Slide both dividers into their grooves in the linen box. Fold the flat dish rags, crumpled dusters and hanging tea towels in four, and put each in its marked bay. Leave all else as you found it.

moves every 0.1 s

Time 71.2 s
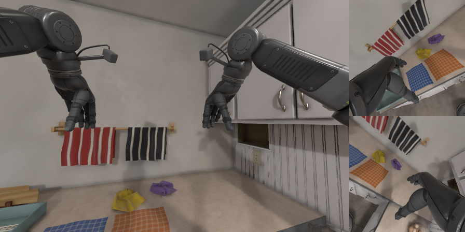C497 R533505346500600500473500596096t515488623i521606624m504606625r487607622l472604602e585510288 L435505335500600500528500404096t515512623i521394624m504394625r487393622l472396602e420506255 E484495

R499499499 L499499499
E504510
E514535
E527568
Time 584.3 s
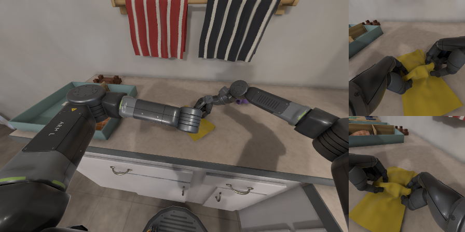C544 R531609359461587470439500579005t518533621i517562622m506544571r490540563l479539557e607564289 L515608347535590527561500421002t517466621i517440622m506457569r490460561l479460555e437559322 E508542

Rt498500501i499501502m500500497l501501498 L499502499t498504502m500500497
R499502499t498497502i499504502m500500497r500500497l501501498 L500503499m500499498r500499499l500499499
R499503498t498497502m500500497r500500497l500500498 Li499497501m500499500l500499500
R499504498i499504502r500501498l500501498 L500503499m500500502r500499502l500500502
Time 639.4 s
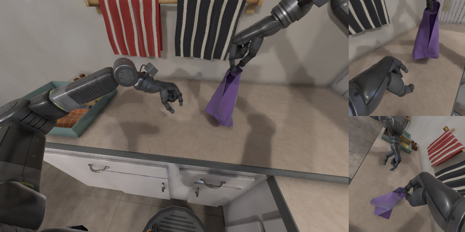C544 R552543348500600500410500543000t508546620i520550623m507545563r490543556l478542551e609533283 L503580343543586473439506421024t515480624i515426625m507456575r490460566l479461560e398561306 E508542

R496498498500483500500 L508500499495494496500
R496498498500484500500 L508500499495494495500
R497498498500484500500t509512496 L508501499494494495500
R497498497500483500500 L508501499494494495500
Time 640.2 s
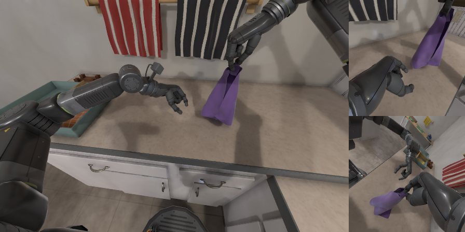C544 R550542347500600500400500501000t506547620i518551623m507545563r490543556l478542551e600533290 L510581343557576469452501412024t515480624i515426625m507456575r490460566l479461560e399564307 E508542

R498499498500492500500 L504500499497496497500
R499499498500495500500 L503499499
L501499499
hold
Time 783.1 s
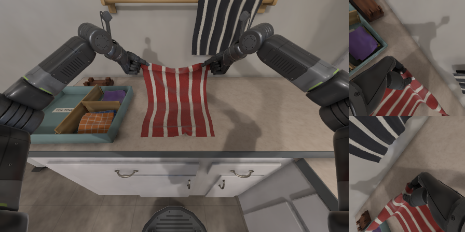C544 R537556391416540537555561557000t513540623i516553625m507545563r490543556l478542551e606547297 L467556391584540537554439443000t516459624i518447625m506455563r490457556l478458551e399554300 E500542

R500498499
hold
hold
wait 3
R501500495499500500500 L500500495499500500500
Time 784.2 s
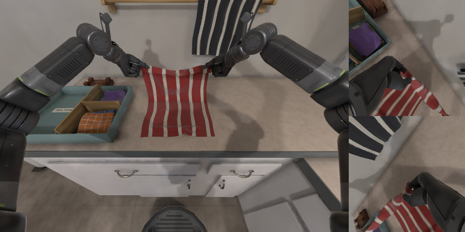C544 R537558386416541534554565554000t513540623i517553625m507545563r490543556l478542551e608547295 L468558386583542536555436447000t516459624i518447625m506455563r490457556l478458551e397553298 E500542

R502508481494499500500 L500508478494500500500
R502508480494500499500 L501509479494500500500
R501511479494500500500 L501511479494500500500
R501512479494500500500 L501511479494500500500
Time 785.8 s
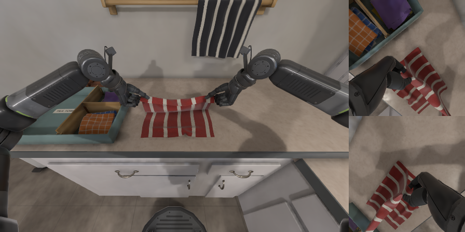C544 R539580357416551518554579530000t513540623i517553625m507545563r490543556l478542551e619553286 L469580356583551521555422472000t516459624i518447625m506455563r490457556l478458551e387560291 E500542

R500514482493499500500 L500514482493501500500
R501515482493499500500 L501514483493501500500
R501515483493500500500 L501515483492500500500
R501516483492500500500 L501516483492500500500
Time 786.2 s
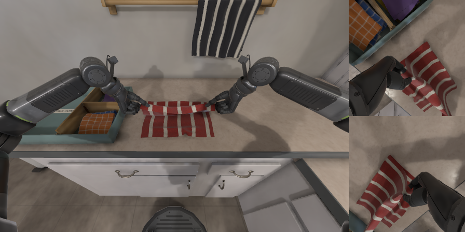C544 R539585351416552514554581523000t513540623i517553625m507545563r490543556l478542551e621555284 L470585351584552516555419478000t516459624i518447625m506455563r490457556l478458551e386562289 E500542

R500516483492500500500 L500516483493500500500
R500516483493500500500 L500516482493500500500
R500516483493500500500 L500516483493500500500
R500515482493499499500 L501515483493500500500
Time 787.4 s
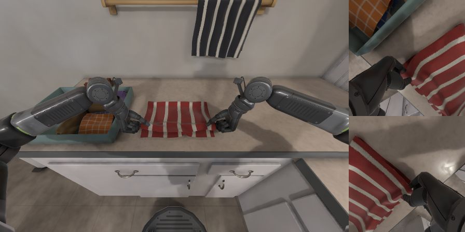C544 R540600336416554502554584505000t513540623i517553625m507545563r490543556l478542551e623559281 L470600336584555504555416496000t516459624i518447625m506455563r490457556l478458551e383567286 E500542

hold
hold
hold
hold
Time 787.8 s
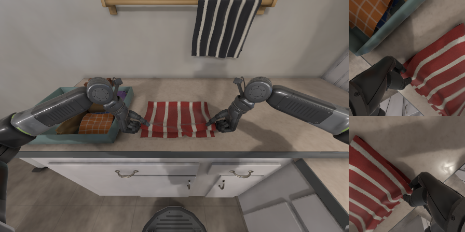C544 R540600336416554502554584505000t513540623i517553625m507545563r490543556l478542551e623559281 L470600336584555504555416496000t516459624i518447625m506455563r490457556l478458551e383567286 E500542

hold
hold
R500499499
hold
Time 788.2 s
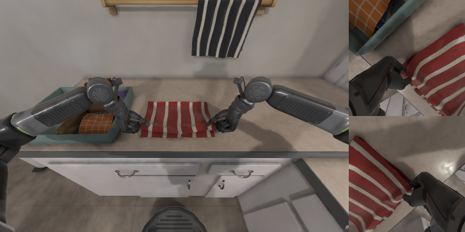C544 R540600336416554502554584505000t512540623i517553625m507545563r490543556l478542551e623559281 L470600336584555504555416496000t516459624i518447625m506455563r490457556l478458551e383567286 E500542

hold
hold
hold
hold
hold
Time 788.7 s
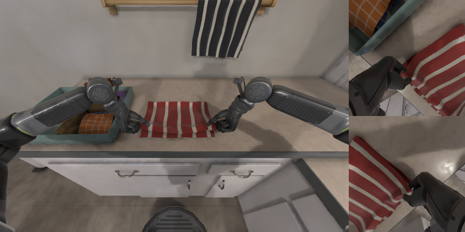C544 R540600336416554502554584505000t512541623i517553624m507545563r490543556l478542551e623559281 L470600336584555504555416496000t516459624i518447625m506455563r490457556l478458551e383567286 E500542

hold
hold
R500500498 L500500498
R500502498 L500502496499500499500
R500503498499499500500 L500503495
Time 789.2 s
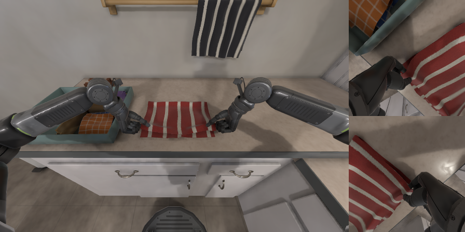C544 R540601336416554502554584505000t512541623i517553624m507545563r490543556l478542551e623560280 L470601335584554504554416497000t516459624i518447625m506455563r490457556l478458551e383568285 E500542

R500503498 L499503495499499500500
R500503497 L499502496
R500503497 L499502496499499500500
R500502498500499500500 L500501497
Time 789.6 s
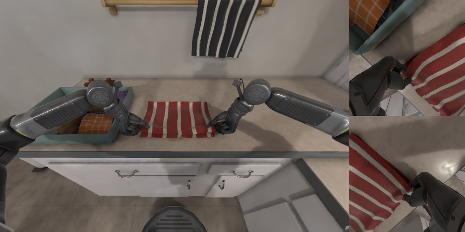C544 R540602335416554500554584504000t512541623i517553624m507545563r490543556l478542551e623560280 L470602334584554504554416499000t516459624i518447625m506455563r490457556l478458551e383568285 E500542

hold
R500499499
hold
hold
Ri502490496
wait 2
Rt504510497i501492497 Lt501490496i501511496m500500501r500500501l500500501
Rt504509497i501493497r499500500 Lt500496498i500505498m500502503r500501504
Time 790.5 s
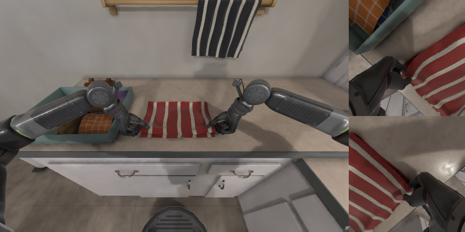C544 R540602335416554500554584505000t512541623i517552624m507545563r490543556l478542551e623560280 L470602334584554504554416499000t516459624i518447625m506455563r490457556l478458551e383568285 E500542

Rt503505498i500496498m500500502r499499502l500499501 Lt499503500i499498500m500500506r500502508l501502505
Rt503499500i499502500m500499505r500499504l501498505 L500499499501500500500t499505501i498495501m500501506r500501506l501503507
Rt503493501i499507501m500497508r500498508 Lt499508501i498492501m500500505l501502506
R500499499499501500500i499506501m500499509l501498507 L499500499t500506501i499494501r500500502l500501504
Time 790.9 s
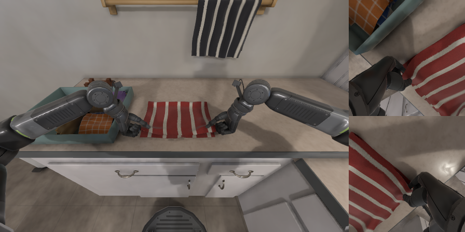C544 R540602335416554500554584505000t513540623i516554624m507544566r490542559l478540554e623560280 L470602334584554504554416498000t515462624i516444625m507456569r490459563l479461557e383568284 E500542

Rt502490501i499509501l500499504 Lt500506500i499495500m500500502r500500502
R501499499t500495501i499504501r500500502 Lt500501500i500499500m500500502
Rt500494500i499506500m500500502r500500502l500500501 L499499499t500504500i499496500m500500502r500500502
Lm500500502r500501501
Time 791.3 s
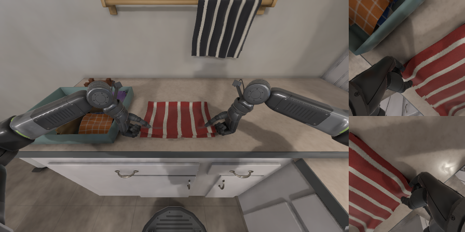C544 R540602336416554500554584504008t515531624i515563626m507544574r490540565l478539559e623560280 L470603334584554504554416498006t515468625i515438626m507456572r490459565l478461559e383568284 E500542

Lr500501501
Rt500499500i500501500 Li500498500m500500502
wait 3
R501499498 L499499498
R503499495 L498499495
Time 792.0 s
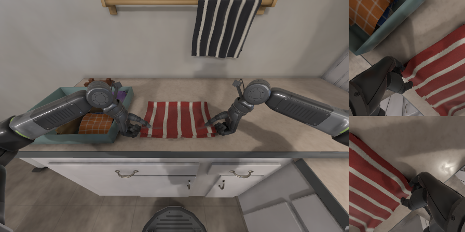C544 R540602335416554500554584504011t515528624i515565625m507543575r490540566l478539559e623560280 L470603334584554504554416498011t515471625i515435626m507456575r490460566l478461559e382568284 E500542

R505498491 L496499491
R507498487 L494499486
R508498483500500499500t500499500i500501500 L493499482t500502500i500499500
R508498482 L494498481500500501500e490494489
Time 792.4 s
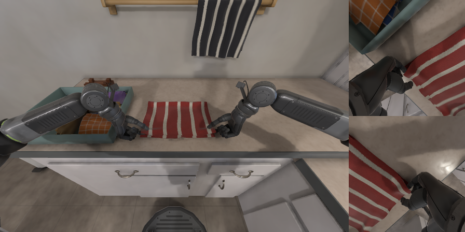C544 R542602332416554500554584504011t515528624i515565625m507543575r490540566l478539559e626560276 L468603330584554504554416498011t515471625i515435626m507456575r490460566l478461559e380568280 E500542

R508497482500500498500t500497500i500503500e508495487 L495497481500500502500
R507495483500500495500 L496494483500500505500t501503500i500497500
R505492485501500493500t500497500i500503500 L498492485500500507500t501501500i500498500
R503491490500500492500 L499491490499500508500t501502500i500497500
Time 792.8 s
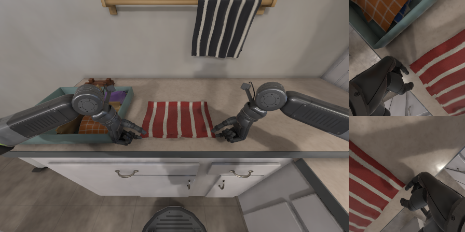C544 R545601325419559500559581504016t515525624i515568625m507543575r490540566l478539559e628558273 L466601323581559505559419498015t515474625i515432626m507456575r490460566l478461559e378565279 E500542

R501488495500500492500 L500489495499500508500t500501500
R499486500500500492500 L501486499500500508500
R498485501500500491500 L502484501500500508500
R497483502500500492500 L502483501500500508500
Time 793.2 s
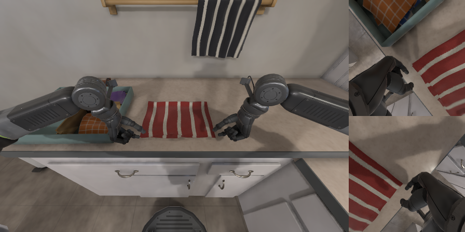C544 R546596324426568501567574504017t515524624i515569625m507543575r490540566l478539559e626555276 L466596322574567505567426498017t515475625i515431626m507456575r490460566l478461559e381561283 E500542

R497482501500500492500 L502483502500499508500
R497485501500500494500 L502485502500500507500
R498488501500500495500 L502488502500500505500
R498493501 L501492500
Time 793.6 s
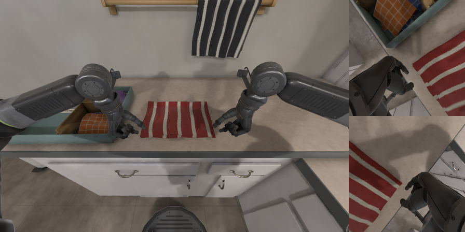C544 R545591325432573501573568504017t515524624i515569625m507543575r490540566l478539559e623551281 L466592323568573505573432499017t515475625i515431626m507456575r490460566l478461559e385557289 E500542

R499496500
L500498499
hold
hold
R500498500501498499500 L500498501500502501500t500501500
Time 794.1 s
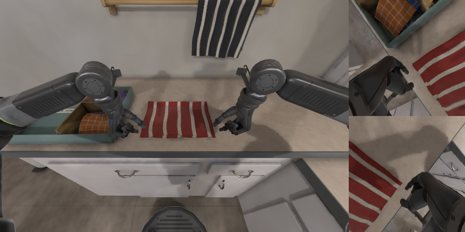C544 R545590325433574501574567504017t515524624i515569625m507543575r490540566l478539559e622551282 L467590323567574505574433499017t515475625i515431626m507456575r490460566l478461559e386557289 E500542

R501497501502495497500t500499500i499501500 L499497503501505503500t500502500i500499500
R501496502503492495500 L499495505502508505500
R501495503503490494500t500498500i500502500 L498494506503511506500i500498500
R501494503504489493500i500502500 L499493508504513507500t500502500e506488506
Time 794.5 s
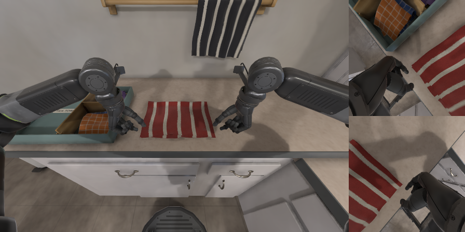C544 R546589326437578497577562513018t515523624i515570625m507543575r490540566l478539559e621550283 L466589325563578500577437490019t515477625i515430626m507456575r490460566l478461559e388555291 E500542

R501493503504488493500t500497500i500503500e495492504 L499493509504514507500e506484505
R501494503505487493500t500498500i500502500 L499492510504514507500t500502500i500498500e507483505
R501493504505487493500t500498500i500502500 L500492510504514507500e507486505
R500495503505487493500 L500493510505514507500t500502500i500498500e508487505
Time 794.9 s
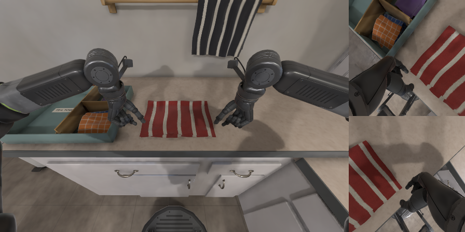C544 R546587327446584492579554529022t515521624i515573625m507543575r490540566l478539559e619546285 L465586328555583493579446472022t515478625i515428626m507456575r490460566l478461559e390549293 E500542

R500494503505487493500t500498500i500502500 L500494510505514507500e508490505
R500495502504486494500 L500494511505514507500t500502500i500498500
R500496503504487494500t500497500i500502500 L500495511504514506500e507492504
R499496503505487494500 L501495512504514506500t500502500i500498500e506493504
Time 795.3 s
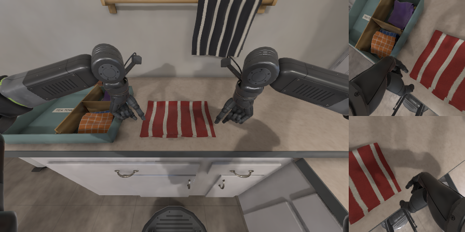C544 R547585328455588488576545546025t515519624i515575626m507543575r490540566l478539559e617545286 L465584333545588488577455455024t515480625i515426626m507456575r490460566l478461559e393545294 E500542

R499496502505486494500i500502500 L501496512505514505500e506493503
R499497502505486495500 L501497511505514505500t500502500i499498500
R499498502505486495500t501498500i500502500 L500497512505514505500
R498498502505487496500 L501497512505514505500t500503500i500498500
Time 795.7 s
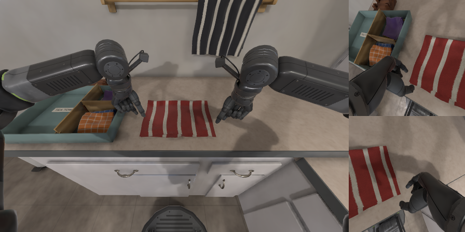C544 R547584330464592486569536563028t515517624i515577626m507543575r490540566l478539559e617544286 L465583337536592486569463438027t515482625i515424626m507456575r490460566l478461559e395543295 E500542

R498498501505487496500t500497500i500502500 L501499513505514504500t500502500
R498499502505486496500i500502500 L502499514505514503500t500503500i500497500
R498499502505485496500t500498500i500502500 L502499515505515503500t500501500i500499500
R497499502505485497500t500498500i500502500 L503499515505515503500t500503500i500497500
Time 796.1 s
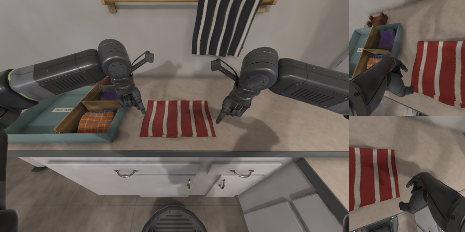C544 R547584331472595486558528577031t515515624i515579625m507543575r490540566l478539559e617544286 L466583343529595485557471423031t515485625i515421626m507456575r490460566l478461559e396543296 E500542

R497498501505485497500t500498500i500502500 L503500516505515503500
R496498501505485497500t500497500i500502500e502497497 L504500517505515503500t500503500i500497500
R496498501505485496500i500502500 L505500517505515503500
R495499501505485497500t500497500i500503500 L505499517506515502500t501503500i500497500
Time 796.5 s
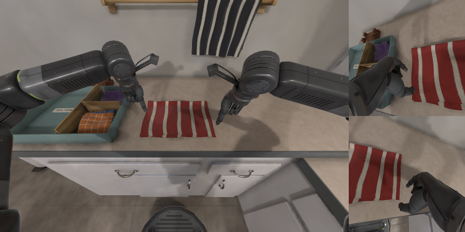C544 R545584332479597487542521589035t515512624i515581625m507543575r490540566l478539559e618544286 L467584350521597486541478412035t514487625i515419626m507456575r490460566l478461559e398544298 E500542

R495500501505485497500 L505500517505515502500
R495499501505484498500t500498500i500503500 L505500517505515502500t500503500i500497500
R495498501504484498500t500498500 L506500517505515502500t500503500
R495499501504484498500t500498500i500502500 L507500516505516502500i500498500
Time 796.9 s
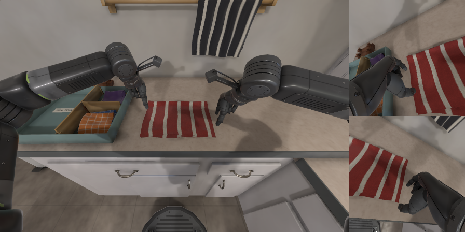C544 R544585333485598489523514596039t515510624i515584625m507543575r490540566l478539559e619545285 L469584357516598488523485404040t515490625i515416626m507456575r490460566l478461559e399546299 E500542

R494499501504484498500t500497500i500502500 L507499515505516502500t500503500i500497500
R494499501504484498500i500502500 L506500514504516502500
R494499501503485499500 L506500513504515502500
R494499501503485499500 L507501512504515502500
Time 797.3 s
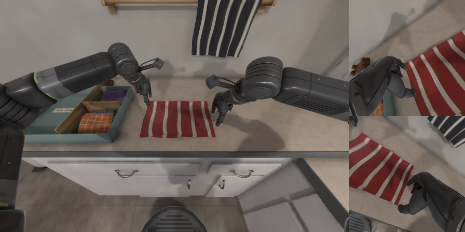C544 R542585334490599491502509600043t515507624i515586625m507543575r490540566l478539559e619547284 L471585364510599490502490401044t515493625i515413626m507456575r490460566l478461559e401547300 E500542

R493499500503485499500 L508500511504516502500e503501502
R492499500503484499500 L508501511504516501500
R491500500502484500500 L509500511503516502500
R491501500502485500500 L509501511503515502500
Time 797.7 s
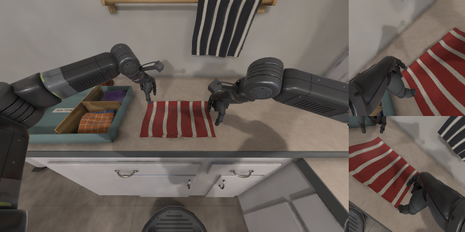C544 R539585334492599493481506598043t515507624i515586625m507543575r490540566l478539559e620548283 L474585368506600493481494402044t515493625i515413626m507456575r490460566l478461559e403548302 E500542

R490501500502485500500e501501500 L511501511503515502500
R489501500502484500500 L511502510503515502500
R488501500502484500500 L512501509503516502500
R487502500502484499500 L512501509503516502500
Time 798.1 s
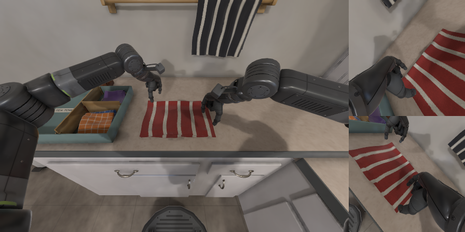C544 R535585335494600494461503592043t515507624i515587625m507543575r490540566l478539559e620549284 L479586373502600496461497408044t515493625i515413626m507456575r490460566l478461559e407549304 E500542

R487502501502485499500 L512501509503516502500
R486503500502484500500 L513502509503516502500
R486502500502484500500 L513502509503516501500
R486503500502484500500 L513502508503516501500
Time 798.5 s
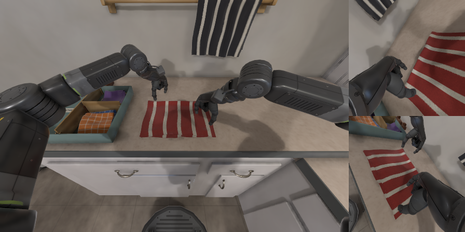C544 R530587335496600495442502582043t515507624i515587625m507543575r490540566l478539559e618550286 L484587377498600499442499418044t515493625i515413626m507456575r490460566l478461559e412551307 E500542

R486503500502485500500 L512502507503515501500
R485503500502484500500 L513503506503515502500e515502506
R486503500501484500500 L512503505502516502500e514502505
R486503500501484500500e491502509 L512503504502516501500
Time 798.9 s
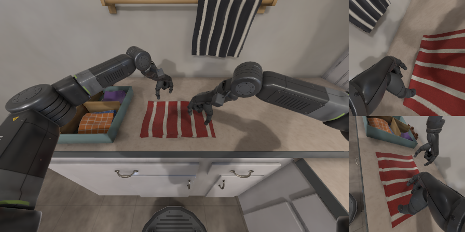C544 R525589336497600497426500568043t515507624i515587625m507543575r490540566l478539559e615552289 L489589380496600503427499432044t515493625i515413626m507456575r490460566l478461559e417553309 E500542

R486504500501484500500 L512504504502516501500
R484502501502483500500 L513502503503517501500
R484503500502482499500 L513503502503518501500
R482503501502481499500 L513503502503519501500
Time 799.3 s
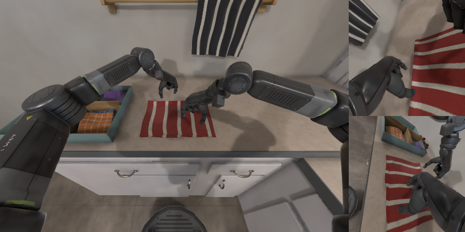C544 R519590336499600498413500549043t515507624i515587625m507543575r490540566l478539559e611553293 L494590382496600507413500451044t515493625i515413626m507456575r490460566l478461559e423555311 E500542

R482503500501481500500 L513503502502519501500
R487502500500487500500 L510502501501513500500
hold
R498499499
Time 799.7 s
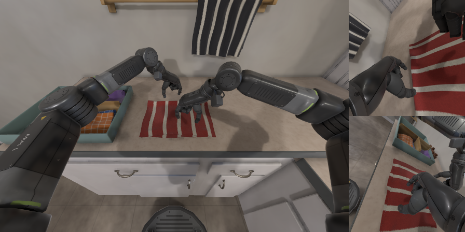C544 R514591336499600498406500533043t515507624i515587625m507543575r490540566l478539559e606555297 L498591382497600509406500467044t515493625i515413626m507456575r490460566l478461559e429556312 E500542

L499498498501500500500
hold
hold
hold
hold
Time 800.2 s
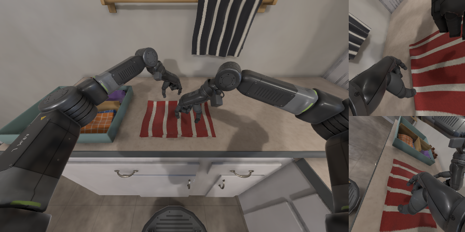C544 R514591337499600498406500533043t515507624i515587625m507543575r490540566l478539559e606555297 L498591383497599510406500467044t515493625i515413626m507456575r490460566l478461559e429556312 E500542

R500500499
hold
hold
hold
R491501500501492500500 L505501500501508500500
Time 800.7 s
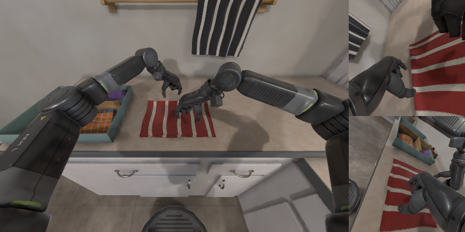C544 R514591337499600498406500533043t515507624i515587625m507543575r490540566l478539559e607555297 L498591383497599510406500467044t515493625i515413626m507456575r490460566l478461559e429556312 E500542

R484503500501484500500 L510503500501516501500
R480505501501481499500 L514506500501519501500
R481507501501482499500 L513506501502518500500
R484509500501485500500 L511508501502515500500
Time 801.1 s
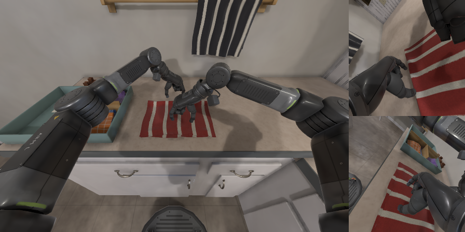C544 R509593337500600499401500515043t515507624i515587625m507543575r490540566l478539559e600558302 L502593383498599512401500485044t515493625i515413626m507456575r490460566l478461559e438558314 E500542

R487510499501488500500e486505508 L508510500502512500500
R492513499501493500500 L505513499501507501500
R496516499500496500500 L502516498
R499520499 L500519499500501500500
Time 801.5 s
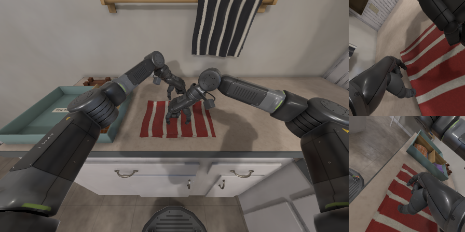C544 R505599337500600500400500500043t515507624i515587625m507543575r490540566l478539559e596561304 L505599384499599513400499499044t515493625i515413626m507456575r490460566l478461559e443560314 E500542

R499520500 L499520499
R499514499 L499514499
hold
hold
